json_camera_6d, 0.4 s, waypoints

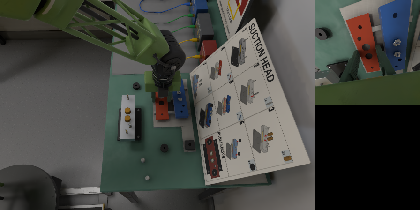R 14 -20 760, -2 48 88, 100 -3 4, 43. Base. Camera 674, 2 -48 -88
{"arm": {"position": [0.014, -0.020, 0.760], "rotation": [-0.043, -0.876, 0.480, 0.999, -0.029, 0.038], "gripper": 0.043}, "base": [0.000, 0.000, 0.000]}

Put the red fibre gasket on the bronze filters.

{"arm": {"position": [0.014, -0.027, 0.745], "rotation": [-0.210, -0.860, 0.465, 0.978, -0.177, 0.115], "gripper": 0.034}, "base": [0.000, 0.000, 0.000]}
